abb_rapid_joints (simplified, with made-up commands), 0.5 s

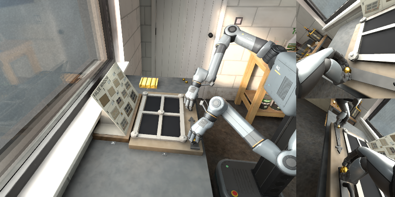R joints 101 61 -120 115 74 -14 26, 550 -62 29, 0 1 -100, 53 85 1, 21, tips 16 25 124, 25 63 124, 6 63 124, -13 40 66. L joints 25 41 -39 116 9 -105 88, 550 220 28, 1 1 -100, -73 -68 -2, 18, tips 17 -29 123, 25 -64 124, 6 -62 123, -13 -41 66. Torso joints 672. Base. Camera 704 862 718, 12 -81 -57, -99 -13 -1
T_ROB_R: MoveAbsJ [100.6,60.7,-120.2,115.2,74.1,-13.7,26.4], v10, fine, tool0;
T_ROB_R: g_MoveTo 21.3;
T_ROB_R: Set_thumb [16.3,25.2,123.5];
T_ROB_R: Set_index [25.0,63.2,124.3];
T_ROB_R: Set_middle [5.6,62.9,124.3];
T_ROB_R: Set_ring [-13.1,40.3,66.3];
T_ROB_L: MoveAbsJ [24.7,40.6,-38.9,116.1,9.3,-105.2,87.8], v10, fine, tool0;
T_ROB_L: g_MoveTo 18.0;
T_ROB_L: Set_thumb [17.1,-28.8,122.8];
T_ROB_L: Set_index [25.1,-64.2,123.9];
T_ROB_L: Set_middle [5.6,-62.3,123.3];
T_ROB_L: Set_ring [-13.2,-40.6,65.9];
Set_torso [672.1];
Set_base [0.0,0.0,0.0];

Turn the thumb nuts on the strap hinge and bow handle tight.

T_ROB_R: MoveAbsJ [82.5,61.4,-102.5,121.3,35.8,-49.8,86.4], v150, fine, tool0;
T_ROB_R: g_MoveTo 0.3;
T_ROB_R: Set_thumb [20.6,59.0,111.0];
T_ROB_R: Set_index [23.8,48.0,119.3];
T_ROB_R: Set_middle [5.6,46.4,116.3];
T_ROB_R: Set_ring [-13.2,40.4,61.7];
T_ROB_L: MoveAbsJ [18.1,57.0,-34.0,123.8,26.1,-74.2,56.2], v150, fine, tool0;
T_ROB_L: g_MoveTo 0.7;
T_ROB_L: Set_thumb [20.1,-58.8,110.8];
T_ROB_L: Set_index [24.1,-49.2,118.9];
T_ROB_L: Set_middle [5.6,-50.3,117.3];
T_ROB_L: Set_ring [-13.2,-40.7,60.7];
